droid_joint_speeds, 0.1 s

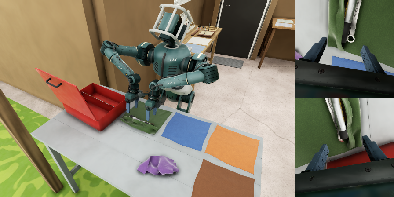R joints 115 22 -119 110 92 -64 -6, 441 -66 88, 22 0 -97, 97 1 22, 76. L joints 115 26 -119 113 91 -64 -5, 435 81 87, 22 -1 -98, -97 -2 -22, 76. Torso joints 360. Base. Camera 1110 515 833, -66 -45 -60, -55 84 -2

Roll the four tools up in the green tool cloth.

[-0.20, -0.07, 0.22, -0.77, 0.82, -0.45, -0.88, 0.22, -0.07, -0.15, 0.07, -0.77, 0.95, -0.33, -0.94, 0.22, -0.009, 0.000, 0.000, 0.00]
